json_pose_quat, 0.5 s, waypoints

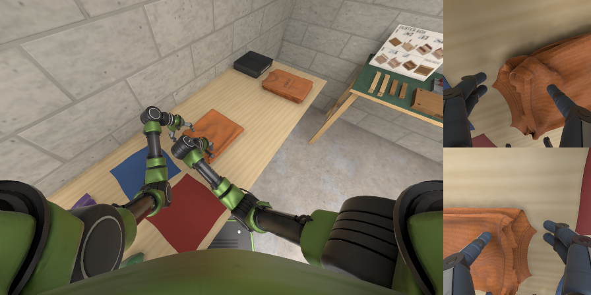R 485 89 61, 10 -8 -99, -79 60 -13, 86, tips 0 -52 145, 12 51 146, -12 52 147. L 624 222 64, 8 -15 -98, 48 -86 18, 100, tips 0 59 146, 12 -58 147, -12 -58 147. Base. Head 0 58. Camera 103 2 761, 53 0 -85, 0 -100 0
{"right": {"position": [0.485, 0.089, 0.061], "rotation": [0.028, -0.443, 0.894, -0.057], "gripper": 0.086, "thumb": [0.000, -0.052, 0.145], "index": [0.012, 0.051, 0.146], "middle": [-0.012, 0.052, 0.147]}, "left": {"position": [0.624, 0.222, 0.064], "rotation": [0.085, 0.964, 0.251, 0.022], "gripper": 0.100, "thumb": [0.000, 0.059, 0.146], "index": [0.012, -0.058, 0.147], "middle": [-0.012, -0.058, 0.147]}, "base": [0.000, 0.000, 0.000], "head": [0.000, 1.011]}

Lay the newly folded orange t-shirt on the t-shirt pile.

{"right": {"position": [0.484, 0.089, 0.022], "gripper": 0.087}, "left": {"position": [0.624, 0.221, 0.025], "rotation": [0.085, 0.965, 0.248, 0.022], "gripper": 0.101, "thumb": [0.000, 0.060, 0.146], "index": [0.012, -0.059, 0.147], "middle": [-0.012, -0.059, 0.147]}}
